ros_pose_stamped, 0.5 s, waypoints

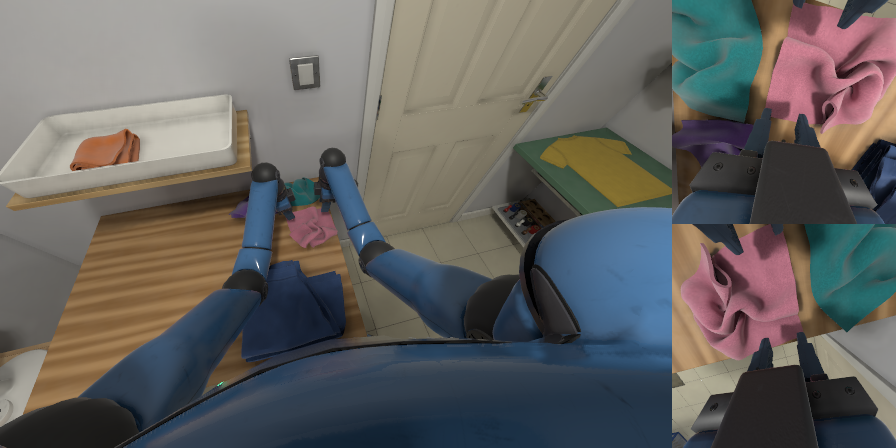R 626 -110 831, 7 15 -99, 99 -9 6, 37. L 630 25 825, 11 -14 -98, -99 -10 -10, 36. Base. Camera 98 -18 1510, 53 -14 -84, -26 -97 0
right_pose: {position: {x: 0.6264, y: -0.1103, z: 0.8311}, orientation: {x: -0.734, y: -0.674, z: -0.077, w: 0.030}}
right_gripper: {position: 0.0365}
left_pose: {position: {x: 0.6300, y: 0.0250, z: 0.8249}, orientation: {x: 0.735, y: -0.672, z: 0.090, w: 0.017}}
left_gripper: {position: 0.0360}
base: {forward: 0.0000, left: 0.0000, turn_left: 0.000}

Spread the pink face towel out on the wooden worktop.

right_pose: {position: {x: 0.6493, y: -0.1109, z: 0.7972}, orientation: {x: -0.705, y: -0.705, z: -0.023, w: 0.067}}
left_pose: {position: {x: 0.6541, y: 0.0241, z: 0.7971}, orientation: {x: 0.711, y: -0.700, z: 0.020, w: 0.065}}
base: {forward: 0.0000, left: -0.0001, turn_left: 0.000}
